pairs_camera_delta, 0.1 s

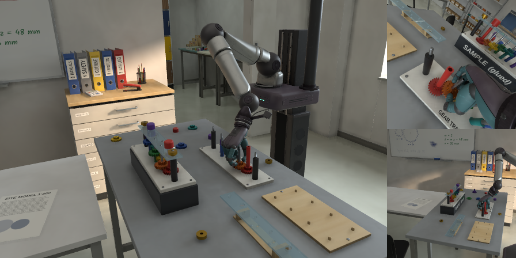R 168 131 1112, 16 97 19, -75 25 -61, 18, tips 17 24 106, 17 70 108, 6 44 71, -10 41 62, -21 40 56. Base. Camera 532, -4 -94 -34

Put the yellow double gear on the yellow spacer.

position x=+0 y=+0 z=+0 grip=+1 thumb thumb_x=+0 thumb_y=+0 thumb_z=+0 index index_x=+0 index_y=+0 index_z=+0 middle middle_x=+0 middle_y=-1 middle_z=+3 ring ring_x=+0 ring_y=+0 ring_z=+2 little little_x=+0 little_y=+0 little_z=+2 | base forward=+0 left=+0 turn_left=+0.0
